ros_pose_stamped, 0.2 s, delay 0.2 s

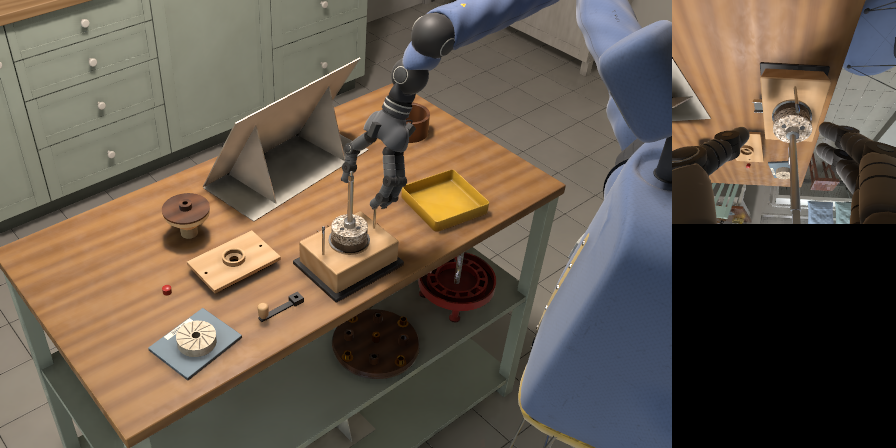R 641 -177 1038, 17 38 -91, -92 39 -1, 90, tips 0 -57 177, 15 55 178, -15 55 178. Camera 23 1093 2122, 36 -67 -64, -87 -49 1
pose: {position: {x: 0.6413, y: -0.1767, z: 1.0378}, orientation: {x: -0.540, y: 0.814, z: 0.115, w: 0.178}}
gripper: {position: 0.0897}
thumb: {thumb_x: 0.0000, thumb_y: -0.0572, thumb_z: 0.1767}
index: {index_x: 0.0152, index_y: 0.0549, index_z: 0.1779}
middle: {middle_x: -0.0152, middle_y: 0.0551, middle_z: 0.1778}

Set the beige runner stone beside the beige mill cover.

pose: {position: {x: 0.6357, y: -0.1443, z: 1.0101}, orientation: {x: -0.540, y: 0.813, z: 0.119, w: 0.181}}
thumb: {thumb_x: 0.0000, thumb_y: -0.0569, thumb_z: 0.1767}
index: {index_x: 0.0152, index_y: 0.0553, index_z: 0.1779}
middle: {middle_x: -0.0152, middle_y: 0.0555, middle_z: 0.1778}
